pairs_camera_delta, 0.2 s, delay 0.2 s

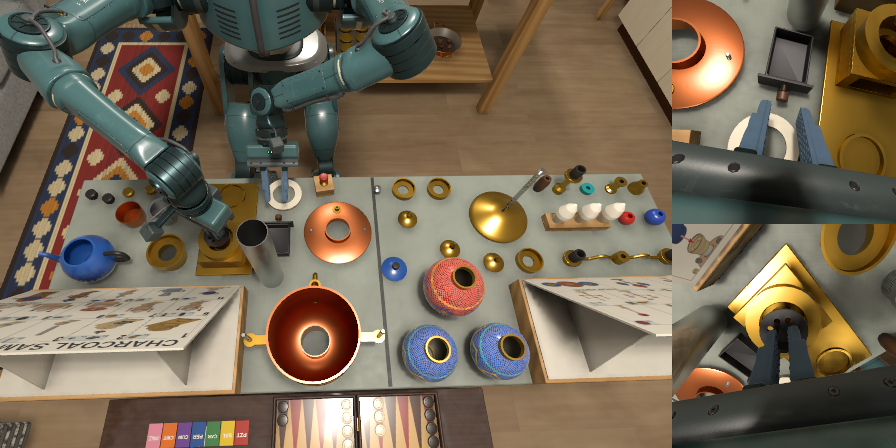R -247 14 721, -2 43 90, -89 -43 18, 11. L -138 -65 821, 0 92 40, -100 1 -3, 29. Base. Camera 770, 2 -44 -90

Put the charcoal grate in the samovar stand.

R: position x=+0 y=+3 z=+5 rotation rx=+0.0 ry=+0.2 rz=+0.3 grip=-10 | L: position x=+0 y=+0 z=+0
